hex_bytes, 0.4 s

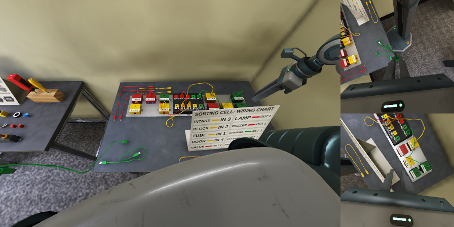R 420 425 358, -20 97 15, 61 0 79, 28. L -458 334 31, 42 90 -10, -25 0 -97, 13. Base. Head -19 58. Camera 1520, 0 85 52, 100 0 0

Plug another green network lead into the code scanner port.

800800800800800800C867F086F7CC800800800FFF800800800800800
